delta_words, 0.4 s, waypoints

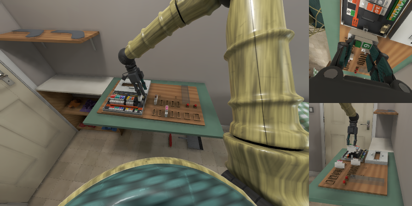R -86 447 554, 28 96 -5, 15 0 99, 44. Base. Head -12 46. Camera 627, 0 72 69, 100 0 0

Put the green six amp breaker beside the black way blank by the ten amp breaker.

R left 24 down 55 away 9 tipaway 0 close 10 B500500500
